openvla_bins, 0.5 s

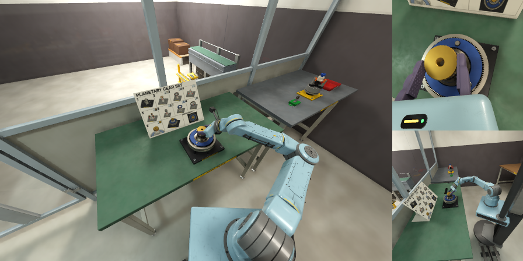R 55 -20 750, -64 3 77, 63 -56 55, 54. Base. Head 2 46. Camera 675, 0 -70 -72

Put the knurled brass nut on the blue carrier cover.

131 132 124 128 170 171 158 128 128 128 128 128
